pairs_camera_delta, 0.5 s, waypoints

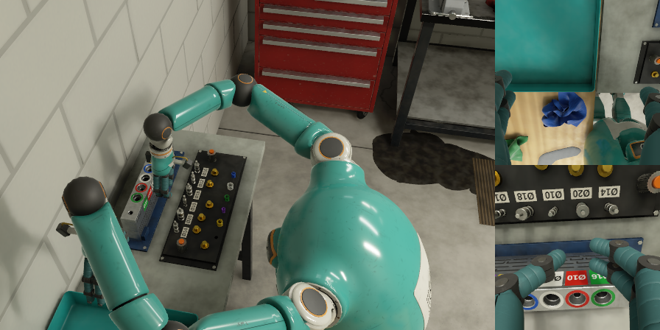R -229 63 1533, 0 68 73, -19 72 -67, 24, tips 0 -21 145, 12 20 146, -12 19 146. L -286 212 1117, 1 67 74, 24 -72 65, 126, tips 0 75 145, 12 -74 147, -12 -74 147. Base. Camera 1305, -1 -67 -74

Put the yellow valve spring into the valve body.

R: position x=+144 y=+73 z=+24 rotation rx=-0.2 ry=+0.3 rz=-0.3 grip=+1 thumb thumb_x=+0 thumb_y=+0 thumb_z=+0 index index_x=+0 index_y=+0 index_z=+0 middle middle_x=+0 middle_y=+0 middle_z=-1 | L: position x=+0 y=+0 z=+0 | base forward=+0 left=+0 turn_left=+0.0
